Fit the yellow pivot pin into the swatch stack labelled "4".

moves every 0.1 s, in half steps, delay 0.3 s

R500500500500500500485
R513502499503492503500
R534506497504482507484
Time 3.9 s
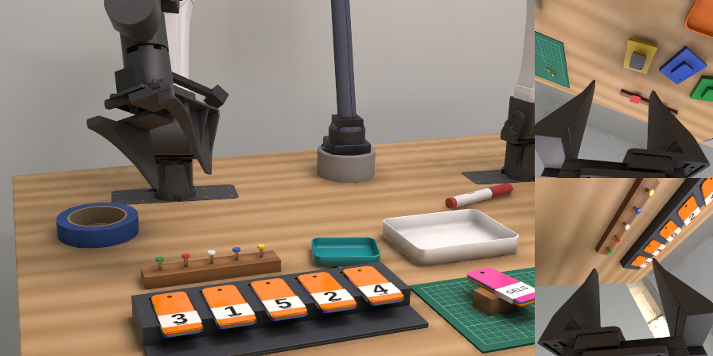C518 R472574478515587453587466465075 L626575501491593464591522536075

R554512492509464516500
R566520490513446524484
R569530491514430528500
R567536495513424531493
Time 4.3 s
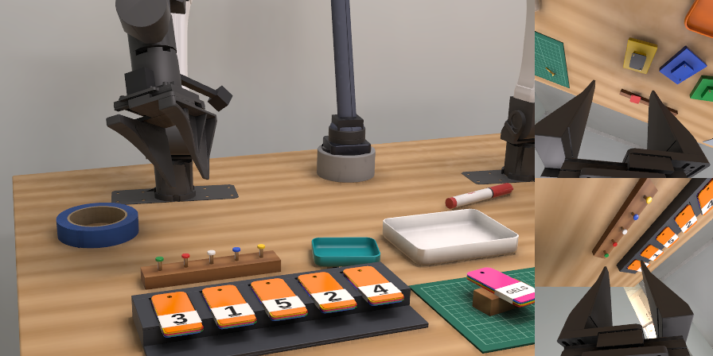C518 R476575478516588456591469472045 L626575501491593464591522536075

R560540498512428529500
R553544497510436526500
R541544496510450521500
R532540494507464515500
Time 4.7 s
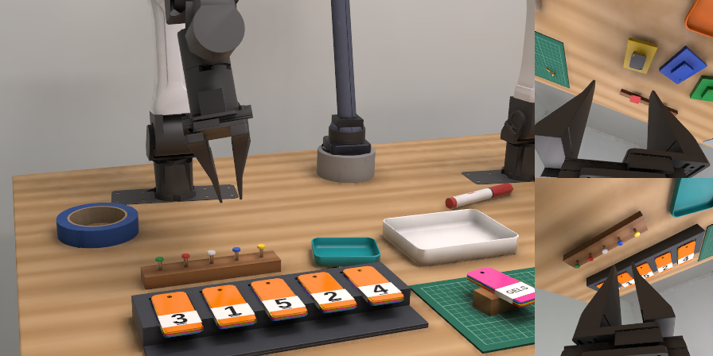C518 R488581477516594471598488513022 L626575501491593464591522536075

R520528493502478509500
R512516495
hold
hold
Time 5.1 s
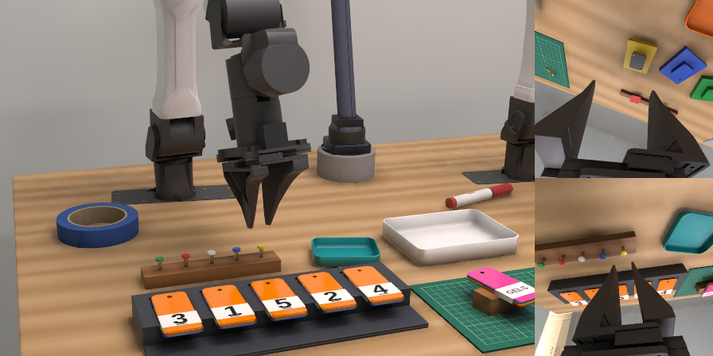C518 R495588476511597480591498541022 L626575501491593464591522536075

R500504500
R496510498
R493520498
R493528501
R491530502
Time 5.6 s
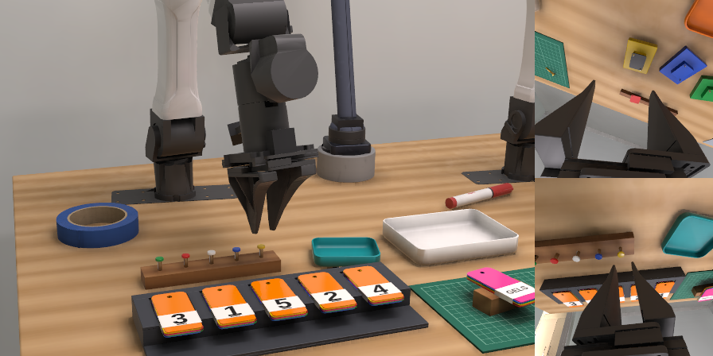C518 R496589475512597480590498543022 L626575501491593464591522536075

R496526501501500502500
R500522503
hold
R498508501501500502500
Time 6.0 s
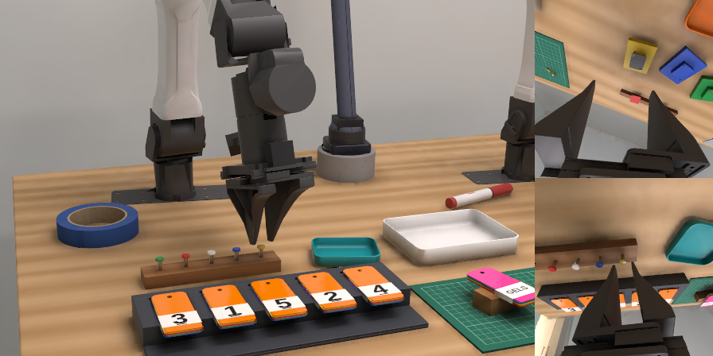C518 R495593475511597480590498544022 L626575501491593464591522536075

hold
R500504500501500502486
hold
hold
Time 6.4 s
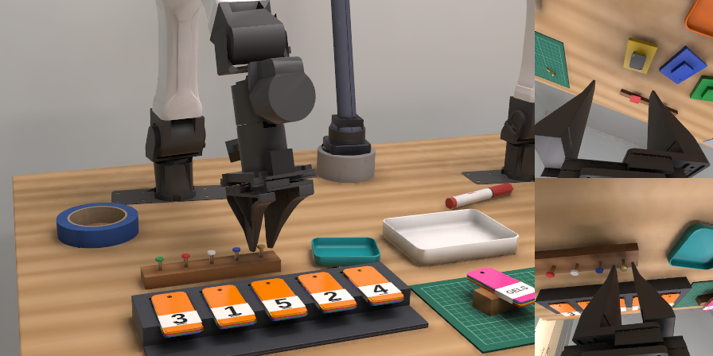C518 R496595476511597480590499544022 L626575501491593464591522536075

hold
R500502500500500500497
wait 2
R500492500
R499480498
R500468497500500500500
R500462497
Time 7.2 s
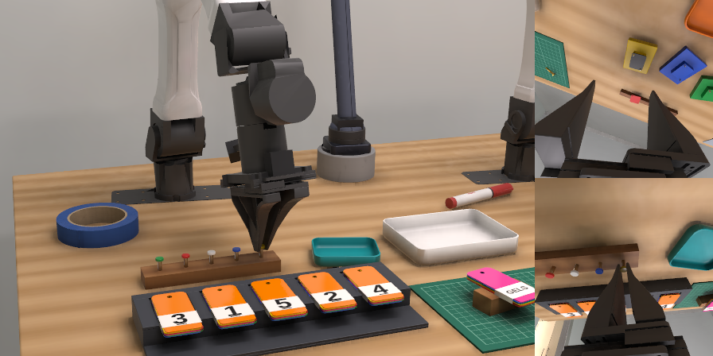C518 R495595476511597480590499544009 L626575501491593464591522536075

R506460498
R516462494497498500500
R534464481499494498500
R553468470499490498500
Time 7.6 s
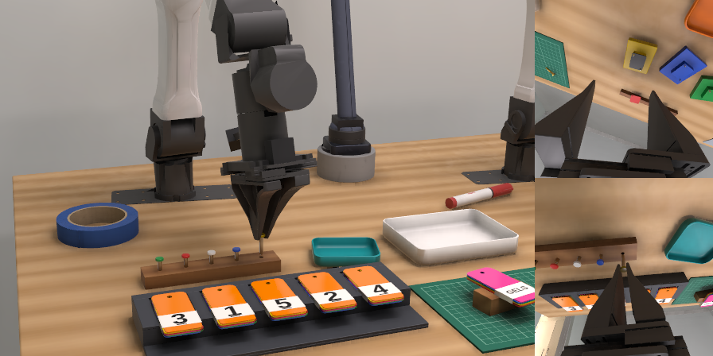C518 R496591476511598481590499544009 L626575501491593464591522536075

R568480459500488500500
R575492456501486502500
R575502456501486502500
R572508458501488502500
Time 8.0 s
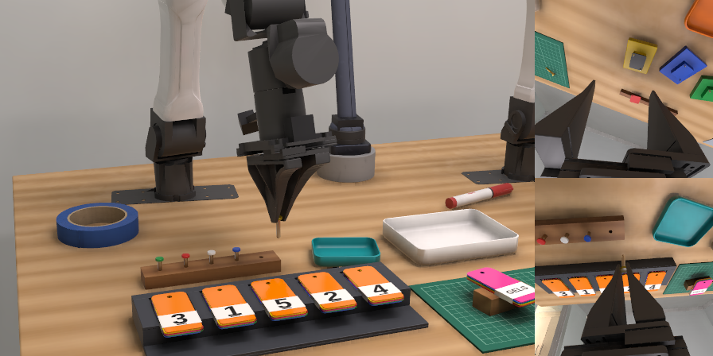C518 R503584471512597480588498548009 L626575501491593464591522536075

R564512463500490500500
R555514466500490500500
R539516474
R528516481
